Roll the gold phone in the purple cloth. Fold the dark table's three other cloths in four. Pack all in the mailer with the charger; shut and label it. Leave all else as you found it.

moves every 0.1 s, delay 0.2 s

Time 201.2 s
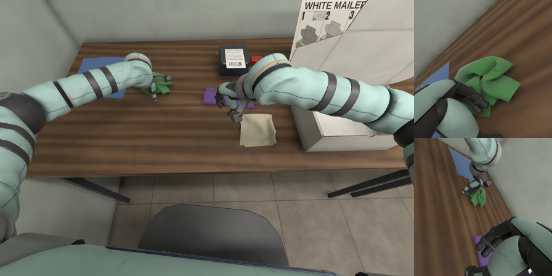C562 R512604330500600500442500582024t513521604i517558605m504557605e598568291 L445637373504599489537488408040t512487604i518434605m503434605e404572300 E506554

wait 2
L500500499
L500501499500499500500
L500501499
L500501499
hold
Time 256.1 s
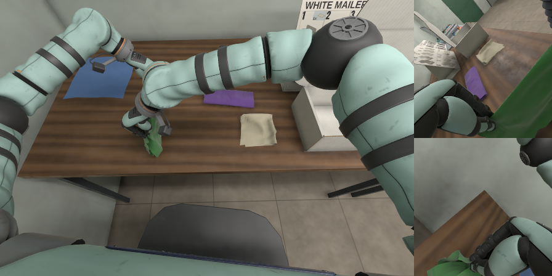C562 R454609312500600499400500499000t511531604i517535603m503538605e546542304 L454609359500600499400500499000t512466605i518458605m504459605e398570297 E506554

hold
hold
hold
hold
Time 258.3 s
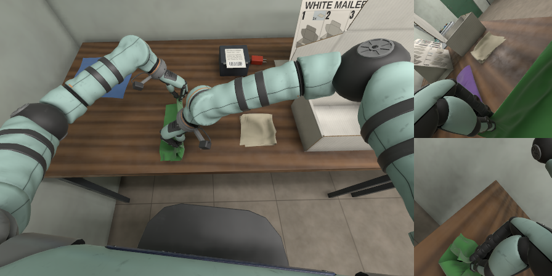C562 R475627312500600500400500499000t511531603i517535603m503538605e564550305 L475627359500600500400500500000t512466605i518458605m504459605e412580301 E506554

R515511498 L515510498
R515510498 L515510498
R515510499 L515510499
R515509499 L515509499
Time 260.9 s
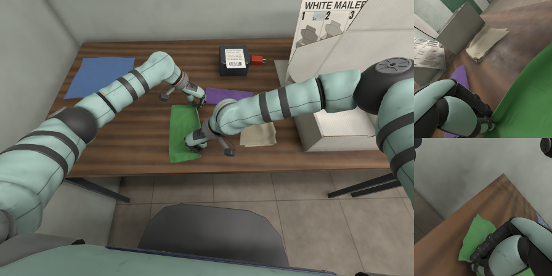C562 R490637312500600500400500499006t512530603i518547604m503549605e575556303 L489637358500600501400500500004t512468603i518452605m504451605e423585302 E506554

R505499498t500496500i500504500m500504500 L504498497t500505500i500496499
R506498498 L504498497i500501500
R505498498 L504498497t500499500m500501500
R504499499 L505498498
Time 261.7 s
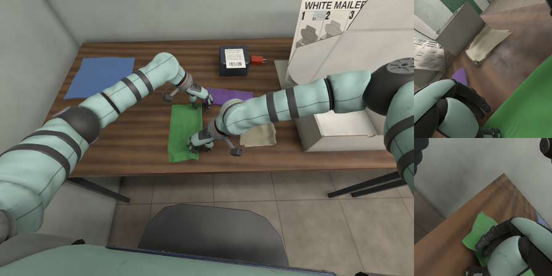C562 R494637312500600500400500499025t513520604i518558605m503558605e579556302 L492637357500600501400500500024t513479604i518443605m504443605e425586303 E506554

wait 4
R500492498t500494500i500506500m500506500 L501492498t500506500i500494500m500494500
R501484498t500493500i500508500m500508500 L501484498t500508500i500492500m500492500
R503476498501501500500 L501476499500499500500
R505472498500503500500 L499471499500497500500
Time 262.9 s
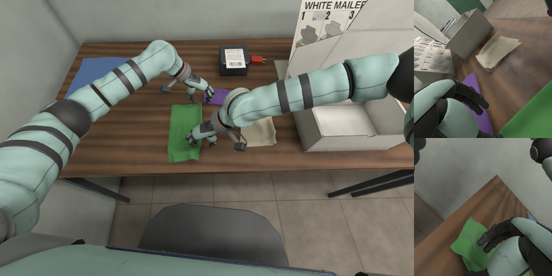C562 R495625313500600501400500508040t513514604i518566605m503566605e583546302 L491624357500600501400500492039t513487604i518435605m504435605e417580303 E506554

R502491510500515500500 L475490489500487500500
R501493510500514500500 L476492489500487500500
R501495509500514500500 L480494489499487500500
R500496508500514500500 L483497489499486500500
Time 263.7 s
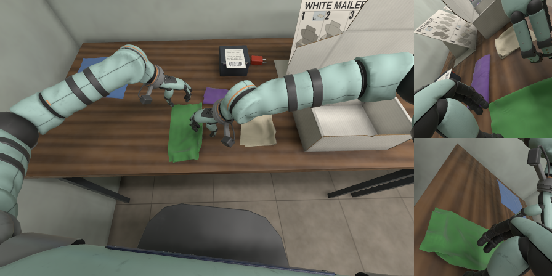C562 R496619322500600500415500552040t513514604i518566605m503566605e585549301 L473619348500600500414500449040t513487604i518435605m504435605e395577291 E506554

R499497509500514501500 L488498489500485500500
R499498508501514500500 L489499488500485500500
R499498509501513500500 L490499488500486501500
R498498509500513500500e490500503 L490498488500486501500
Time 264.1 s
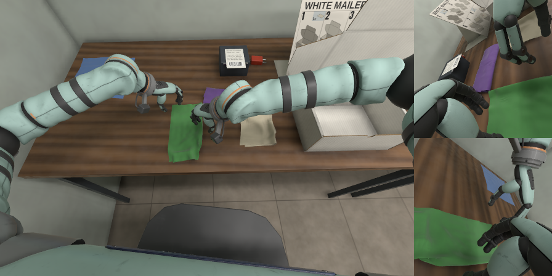C562 R496619326500600500426500568040t513514604i518566605m503566605e583552302 L468619344500600500426500433040t513487604i518435605m504435605e389576286 E506554

R498498509500514500500 L491498488500486500500
R497498509500514500500 L492499487500486500500
R498498510501513500500 L493499487500486500500
R498498509501512500500 L495499488500487500500
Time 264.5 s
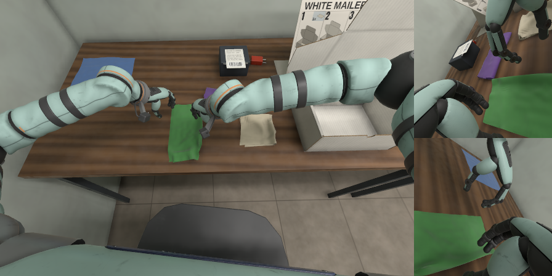C562 R495619330500600500442500582040t513514604i518566605m503566605e578552303 L463619339500600500442500418040t513487604i518435605m504435605e386577281 E506554

R498498506500509500500 L497498491500491500500
R498498503500505500500 L498498494499495500500
R500498501501503500500 L500498497499497501500
hold
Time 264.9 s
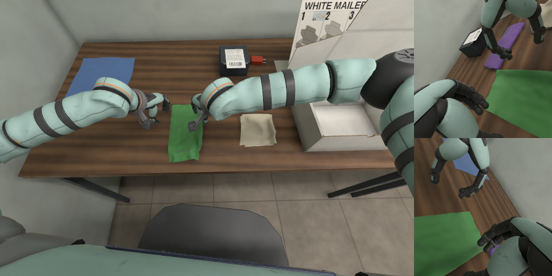C562 R493619334500600500456500590040t513514604i518566605m503566605e575553304 L461619335500600500457500410040t513487604i518435605m504435605e384577279 E506554

R501499499 L501499499
hold
R500500499 L501500498
R499506499 L504505498500499500500
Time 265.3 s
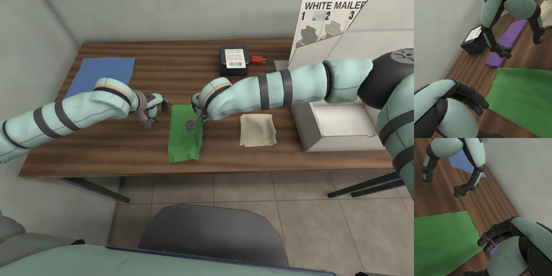C562 R493619335500600501457499590040t513514604i518566605m503566605e574553304 L461619334500600500458499409040t513487604i518435605m504435605e385577279 E506554

R498514499499501500500 L508514498501496500500
R496526500499502501500 L513526499501493500500
R495534500500502501500 L516534498500492500500
R496530500 L514529498500493500500
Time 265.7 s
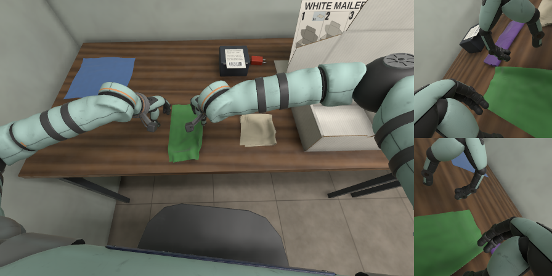C561 R492624335500600500458500591040t513514604i518566605m503566605e572559304 L463624334500600500462500407040t513487604i518435605m504435605e389584279 E506554

R497519499500501500500e492512498 L509518498501495500500
R499508498 L505508498
hold
hold
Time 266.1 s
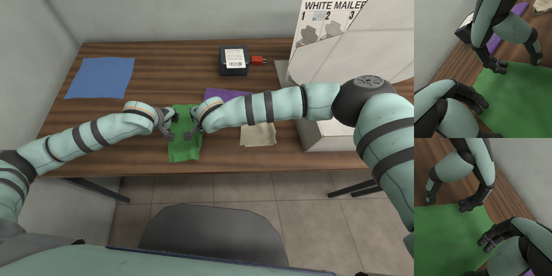C562 R490636335500600499460501592040t513514604i518566605m503566605e569565302 L468635334500600500471500404040t513487604i518435605m504435605e394592278 E506554

hold
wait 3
R501498500
hold
hold
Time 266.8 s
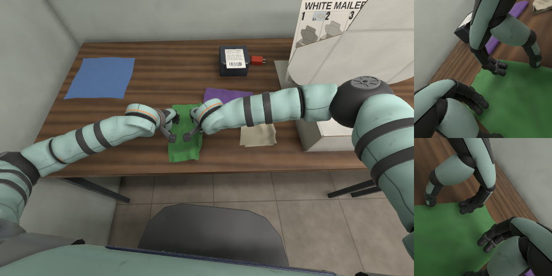C562 R490636335500600499460500592040t513514604i518566605m503566605e569565302 L468636334500600500471500404040t513487604i518435605m504435605e394592278 E506554

hold
R501501499 L501501499
R501504499 L501504499
R501504498 L501506499499500500500
R500504498501501500500 L501506499
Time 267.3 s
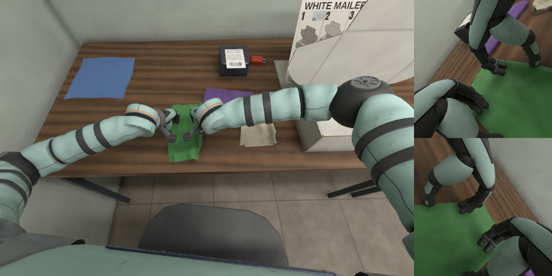C562 R490636335500600499460500592040t513514604i518566605m503566605e569566302 L468637334500600500471500404040t513487604i518435605m504435605e394593278 E506554

R500503499
R501502499 L500499499
R501501499 Lm500499501
R501501499 L500500499
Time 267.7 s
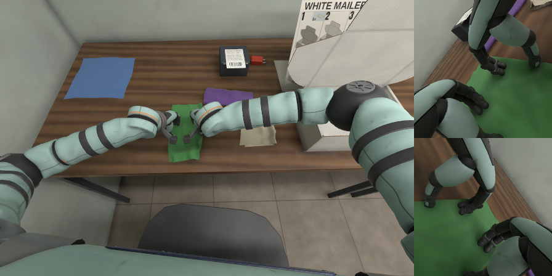C561 R490639335500600500461500592040t513514604i518566605m503566605e569567302 L468639334500600500471500404040t513487604i518435605m504435605e395593278 E506554

L500501499
R500501499 Li500499500
Ri499499500
R501502499t500499501m501499501
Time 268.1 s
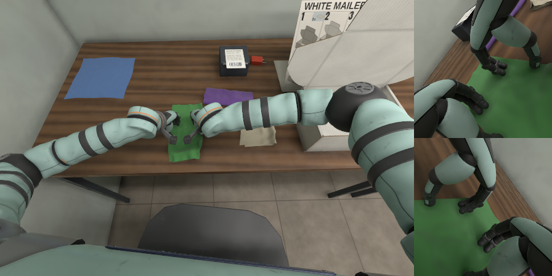C561 R490639336500600501461499592040t512513604i518566605m503566605e568568302 L468639334500600500471500404040t513487604i518435605m504434605e394593278 E506554

L500502499
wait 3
R500502499t500505500i500495500m500495500 L500501500t500495500i500505500m500505500
hold
R501501499m500495500
Rt501506500i501496500m500495500 Lt500496500i500505500m500504500
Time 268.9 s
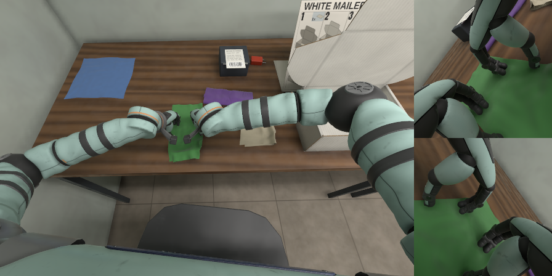C561 R490639336500600500461500592037t512514605i517563605m504564605e568568302 L468639335500600500471500404037t513486604i518436605m504436605e395593278 E506554

Rt501506500i501496500m500495500 Lt500496500i500505500m500504500
Ri500496500m500495500 Li500505500m500504500
Rt500506499i500496500m500495500 Lt500496500i500505500m500504500
Rt500507499i500496500m500495500 Lt500496500i500505500m500504500
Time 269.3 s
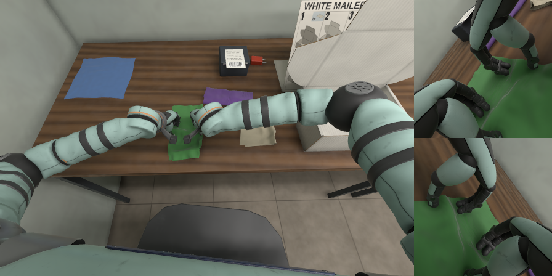C561 R490639336500600500461500592028t512518605i518558605m504558605e568568302 L468639334500600500470500404029t513482604i518441605m504441605e395593278 E506554

Ri500496500m500495500 L500502499t500496500i500505500m500504500
Rt500505500i500496500m499495500 Lt500495500i500506500m500504500
R501502499t500504500i500496500m499495500 L500501498t500495500i500506500m500504500
Ri500495500m500495500 Lt500495500i500507500m500504501
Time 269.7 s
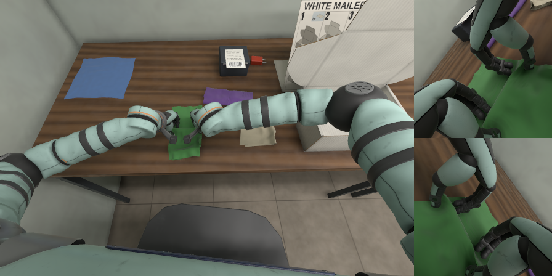C561 R490639336500600500461500592016t512524604i518554605m504552605e568568302 L468639334500600500470500404020t512478605i518445606m504446605e395593278 E506554

Rt500504500i500495500m500495500 Lt500495500i499507499m500504500
Rt500505500i500495500m500495500 Lt500495500i499508499m500505500
Ri500494500m500495500 L499502499t500495500i499508499m500505500
Rt500505500i499493500m500494500 L499502499t500495500i500503499m500505500
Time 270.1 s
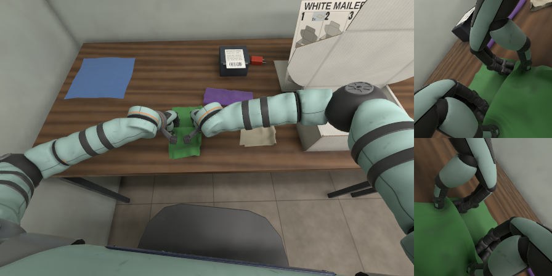C561 R490639336500600500461499592010t512527604i518550606m503548605e568568302 L468639334501600500470500404011t512473605i518449606m504450605e395593278 E506554

Rt500505500i499493499m500494500 Lt500495500m500505500
R502502499t500505500i499497499m500494499 L499502499t500495500m500506500
R502502499t500506500m500498499 Lt500494500
Rt500507499 Lt500493500m500501500
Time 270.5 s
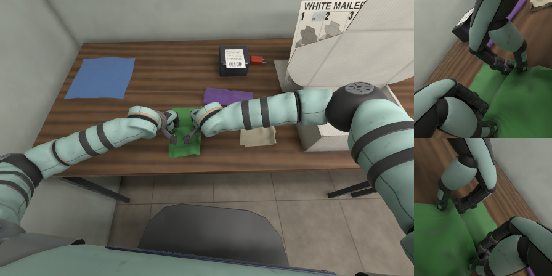C561 R490639336499600501461499592001t512531605i518545606m503543606e568568302 L468639334501600500470500404003t513469605i518452606m504455606e395593278 E506554

Rt501510497i500492498m500496498 Lt501490497i499504498m500503498
Rt503523489i499483493m501490495 Lt502477490i498514495m500509496
Rt505533481i497475488m501485493 L499502500t504464481i498523490m501515493
Rt505536479i497474486m502485492 L499502500500499500500t505461477i498525488m501517492
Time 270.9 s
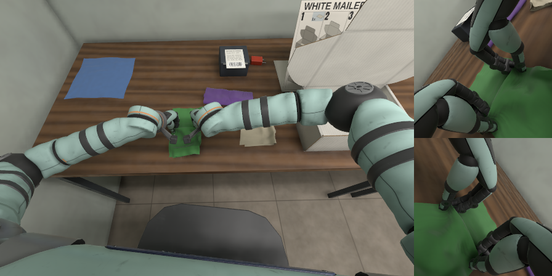C561 R490639336500600500461500592000t513533605i518545606m503543606e568568302 L468638334500600500470500404001t513467606i518452605m504455606e395593278 E506554

Rt505536479i499474486
hold
Li498523487
R502502499t505537478m502486492 L500502499
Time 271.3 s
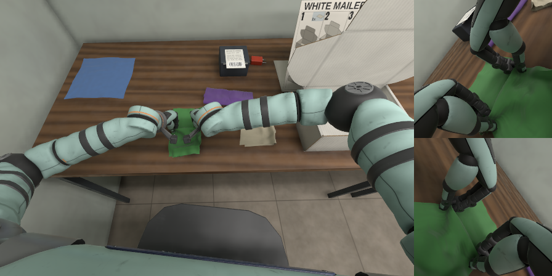C561 R490639336500600500461500592000t513532605i518544606m503541606e568568302 L468638334501600500471500404000t513467606i518455605m504457606e395593278 E506554

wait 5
L500501499
hold
hold
hold
L500502499
hold
hold
R502500499 L499500499
R502497499 L499497499
R502492499 L500492500
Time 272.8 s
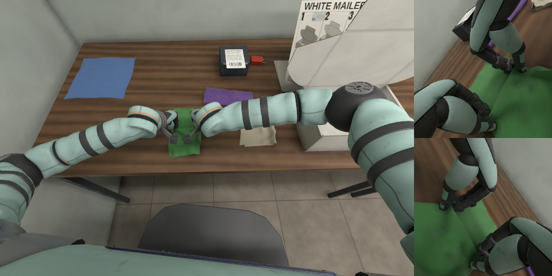C561 R490639336500600500461500592000t513532605i518544606m503541606e568568302 L468638334500600500471500404000t513467606i518455605m504457607e395593278 E506554

R502486499 L500487499
R501482499 L500482498
R501480499 L500479499
R502478499 L500478500
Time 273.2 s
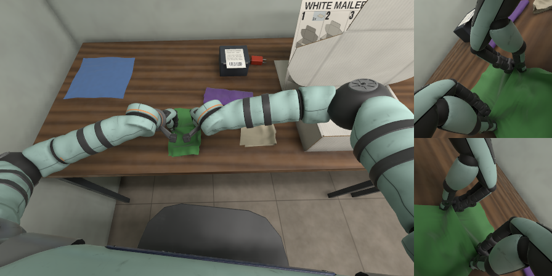C562 R490635335500600500461500592000t513533605i518543606m503541606e569565302 L468635334501600499471500404000t513467606i518455605m504457607e394592278 E506554

R502478499499499500500 L500479499500501501500
R502478500 L501478499
R503477499e502482503 L501477499
R504475498 L502475498
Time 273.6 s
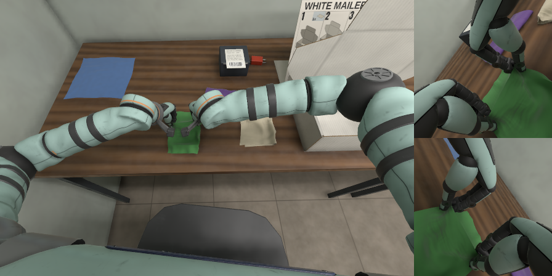C562 R490626335500600500460500592000t513533605i518543606m503541606e571559304 L468626334500600499471500404000t513467606i518455605m504457607e393588282 E506554

R505474497 L503474498
R506475497500501500500 L505475497
R507477497 L506477497
R509482497 L507481497
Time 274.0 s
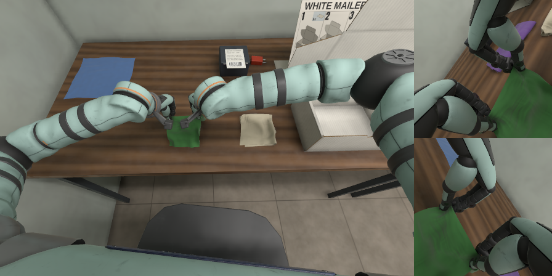C562 R491616334500600500460500592000t513533605i518543606m503541606e573551304 L469616333500600500471500404000t513467606i518455605m504457607e394584286 E506554

R509487496 L507486496
R510491495 L509490494
R512494493 L511493493
R515495491 L514495491501501500500
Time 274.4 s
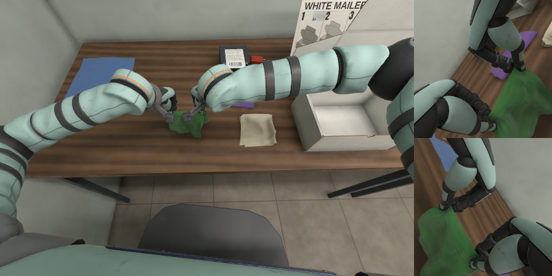C562 R495609333499600499461500592000t513533605i518543606m503541606e577547304 L473609332500600499471499404000t513467606i518456605m504457607e396581289 E506554

R518496489500501499500 L516495489
R519496487 L518495488
R520497486 L519496486
R521497485 L519496485
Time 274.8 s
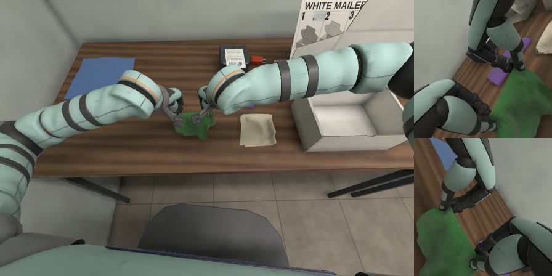C562 R500608330500600500462500592000t513533605i518543606m503541606e583545302 L478608328500600500470500405000t513467606i518455605m504457607e401582293 E506554

R521497484 L519497484
R520498484 L519497484500501500500
R519498484500501500500 L518497484
R517498484 L516498484
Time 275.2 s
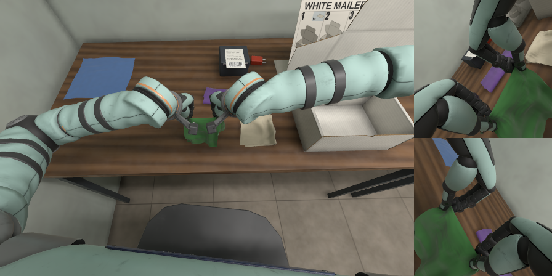C562 R509607323500600500462500592000t513533605i518543606m503541606e591544299 L487607322500600500470500405000t513467606i518455605m504457607e409584297 E506554

R515499484 L514498484
R514500484 L512499483
R513501483 L511500483
R512502482 L511501482500501500500
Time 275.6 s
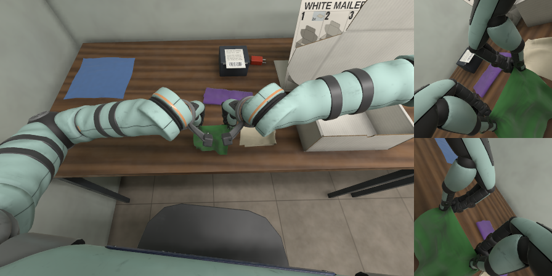C562 R516607317500600500462500593000t513533605i518543606m503541606e598544295 L493607316500600500469500405000t513467606i518455605m504457607e416585300 E506554

R511503482e509499494 L510502482
R510503484 L508502484
R507502486 L507502486
R505501489 L504501489
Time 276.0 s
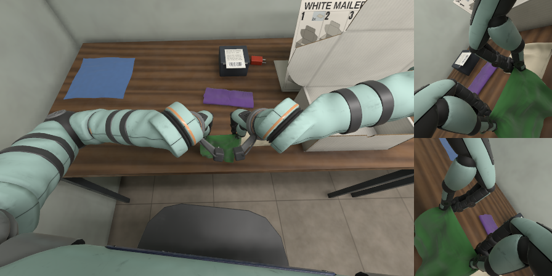C561 R520608310500600500462500593000t513533605i518543606m503541606e602544293 L498608309500600500468500405000t513467606i518455605m504457607e422587301 E506554

R503500493 L502500492
hold
hold
R500499499
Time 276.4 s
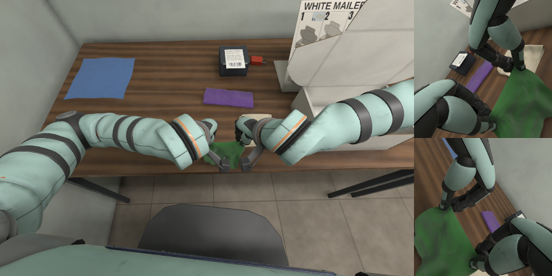C561 R522609306500600500462500593000t513533605i518543606m503541606e603545292 L500609305500600500468500405000t513467606i518456605m504457607e424588301 E506554

hold
hold
hold
hold
